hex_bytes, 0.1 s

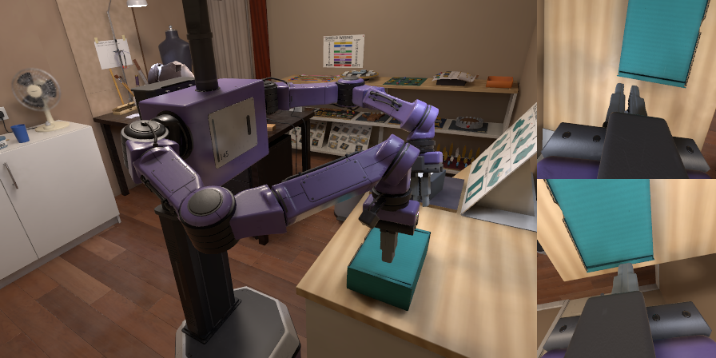R 217 451 532, 5 100 -3, 84 -5 -54, 0. L 356 439 710, -2 91 -40, -81 23 54, 10. Base. Camera 573, -3 44 90, 100 7 0

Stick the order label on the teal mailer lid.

7FE8097FA800800800FF87298BA77688F7C3834DC9800800800
